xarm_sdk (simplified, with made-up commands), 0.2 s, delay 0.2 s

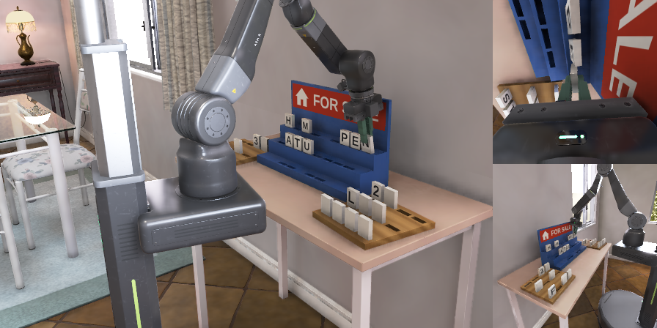R 571 111 946, 18 4 -98, 95 25 18, 11. Base. Camera -203 -1191 1391, 28 90 -33, 95 -31 -5
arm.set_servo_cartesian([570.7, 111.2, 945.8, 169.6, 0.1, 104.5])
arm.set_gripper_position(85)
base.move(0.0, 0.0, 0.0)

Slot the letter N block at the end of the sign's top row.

arm.set_servo_cartesian([572.1, 111.4, 940.0, 170.6, 0.0, 104.4])
arm.set_gripper_position(0)
base.move(-0.1, -0.2, 0.0)
